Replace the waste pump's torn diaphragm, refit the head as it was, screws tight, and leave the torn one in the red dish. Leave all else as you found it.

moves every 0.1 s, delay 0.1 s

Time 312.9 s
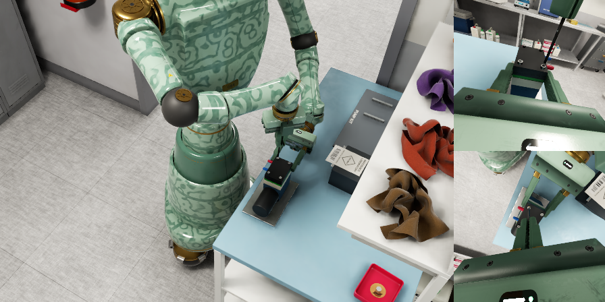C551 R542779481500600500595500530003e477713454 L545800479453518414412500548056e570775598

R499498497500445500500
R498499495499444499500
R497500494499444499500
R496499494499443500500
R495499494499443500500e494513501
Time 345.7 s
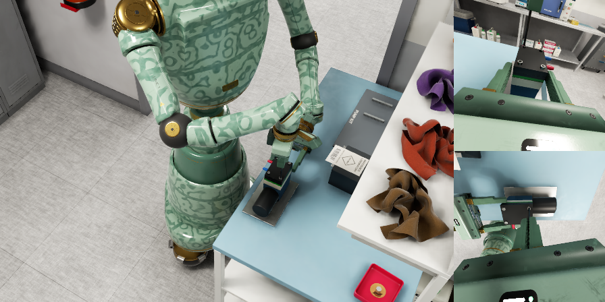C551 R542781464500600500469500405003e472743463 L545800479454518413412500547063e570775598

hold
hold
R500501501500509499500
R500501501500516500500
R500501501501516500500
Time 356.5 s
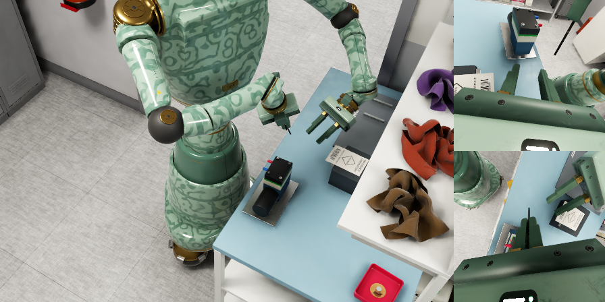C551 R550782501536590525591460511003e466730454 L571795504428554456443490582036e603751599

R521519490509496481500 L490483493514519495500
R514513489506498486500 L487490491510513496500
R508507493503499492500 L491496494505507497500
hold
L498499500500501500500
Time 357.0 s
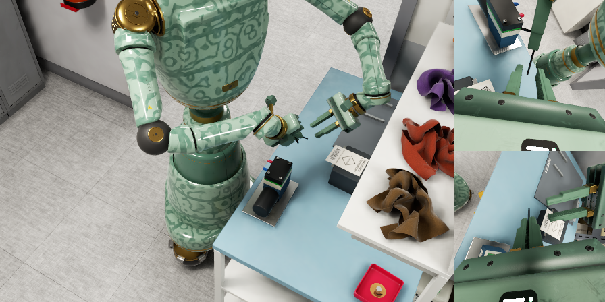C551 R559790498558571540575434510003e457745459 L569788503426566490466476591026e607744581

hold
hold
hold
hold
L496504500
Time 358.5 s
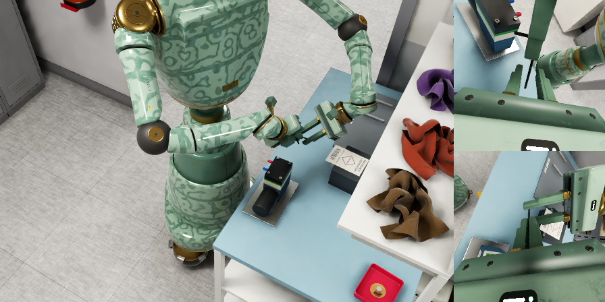C551 R559791498558571540574434510003e457745459 L560795502425566490467476591026e604749580

hold
hold
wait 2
R500500500500500500519
hold
hold
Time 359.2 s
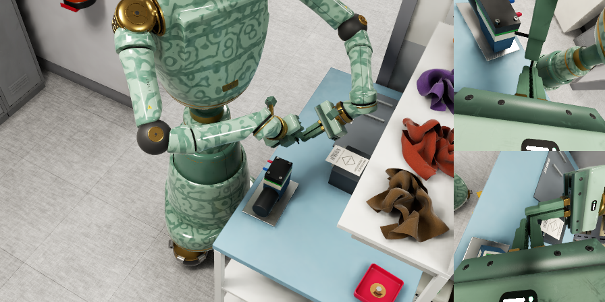C551 R559791498558571540574434510021e457745459 L560795502425566490467476591003e604749579

hold
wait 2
R494493496
R487485492
R479474486
R474468481500500500540 L500500501
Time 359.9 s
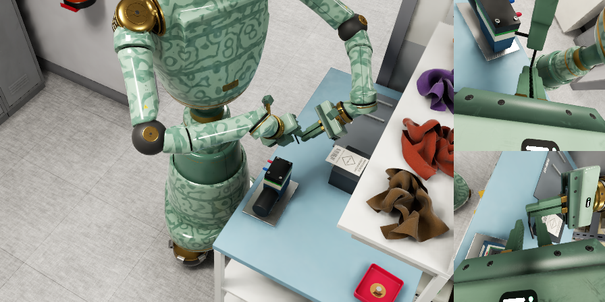C551 R555786495558571540574434510022e455744457 L561795502425566490467476591003e604749579

R476472483500500500540 L506501505501499498500
R484480489500500500540 L515503512503497495500
R492490495500499500511 L528505523506496492500
L538508531507494489500
R500499501 L544509536508493487500
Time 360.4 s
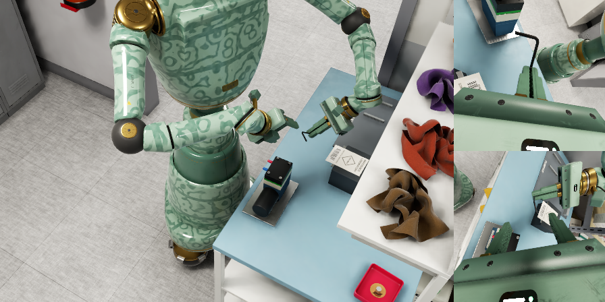C551 R546776489558571540574434510069e444736452 L569797509432573491460474588003e607746584

L545510538509493486500e509484530
L547510538509492486500
L546510538508491486500
L546510538507491486500
L546510539507491486500
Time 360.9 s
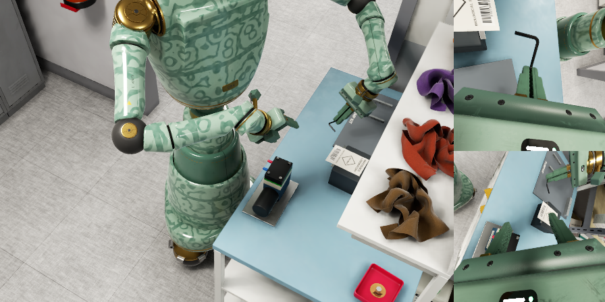C551 R547775489558571540574434510069e444736452 L595803528455589493441475577003e612737600

L545511539506491486500
L546512539506491485500
L545513539505491485500
L544513539504491485500
L542514539504490485500
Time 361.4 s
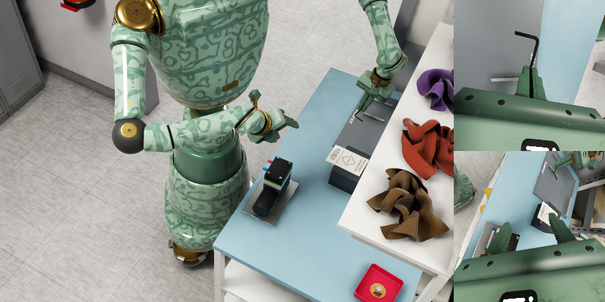C551 R547776489558571540574434510069e444736452 L620810548480598497423487563003e612728613

L539513536504491487500
L530510528502493490500
R500500500 L518506517501496493500
L508503508501498496500
L502501502
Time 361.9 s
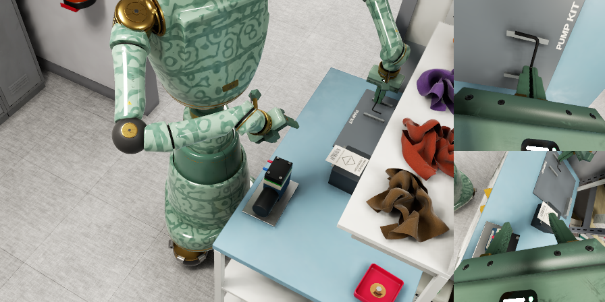C551 R547776489558571540574434510069e444736452 L636816562499600499415500552003e611724620

hold
hold
L499504501499500499500
L498510503
L497514504499499499500
L498514503499499499500
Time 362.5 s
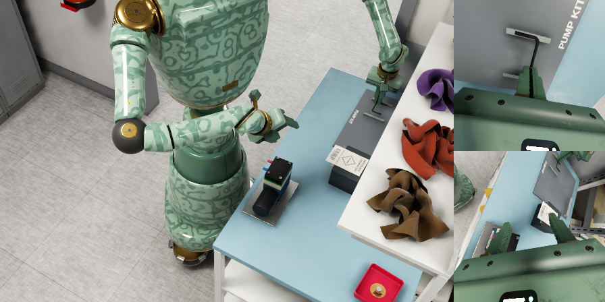C551 R547776489558571540574434510069e444736452 L636818563500600499415501552003e611724620

L498511502
L499507501
hold
L500501500500500500512
hold
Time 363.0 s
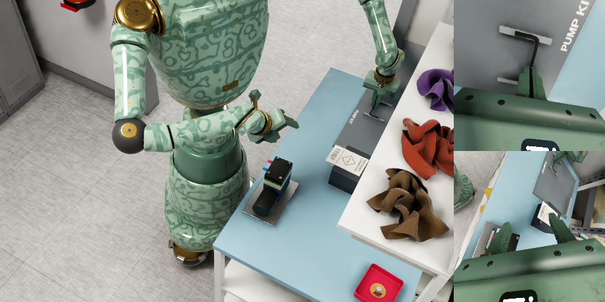C551 R547776489558571540574434510069e444736452 L636823564501600498414502551003e611727620

hold
hold
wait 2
L499493501
L499484501
L499473500
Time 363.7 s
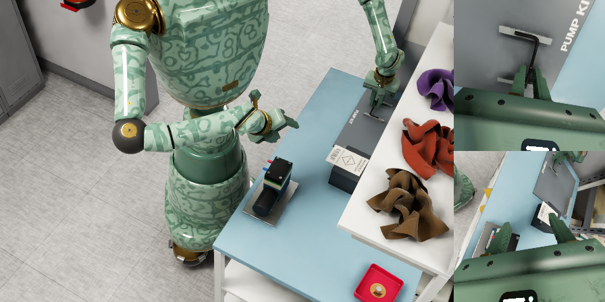C551 R547776489558571540574434510069e444736452 L635822564501600498414502551015e611726620

L499466500500500500540
L500469501500500500540
L500476501500500500534
L500486500
hold
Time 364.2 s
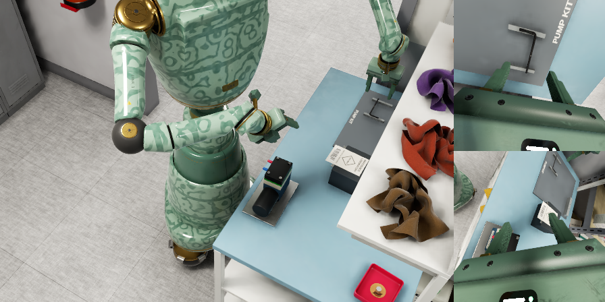C551 R547776489558571540574434510069e444736452 L635808564502600498414502551070e611717625

hold
hold
hold
hold
hold
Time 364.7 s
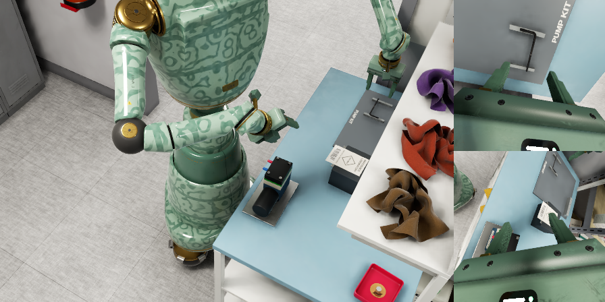C551 R547776489558571540574434510069e444736452 L635807564501600498414502551070e611716625

hold
hold
hold
hold
hold
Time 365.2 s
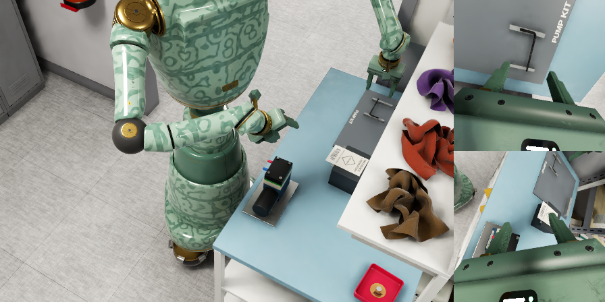C551 R547776489558571540574434510069e444736452 L635807564501600498414502551070e611716625

done
